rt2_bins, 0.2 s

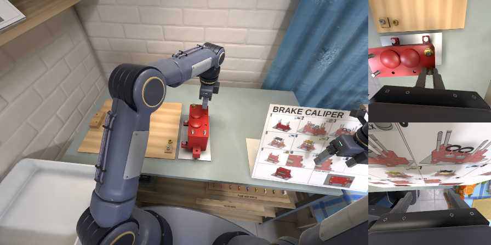R 383 -420 967, 0 1 -100, 12 -99 -1, 92. L 570 29 965, 0 0 -100, 100 -2 0, 16. Base. Head 12 50. Camera 48 14 1462, 62 13 -77, 20 -98 0

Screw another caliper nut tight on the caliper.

0 128 128 128 128 128 128 42 128 128 128 128 128 40 255 128 128 128 128 128
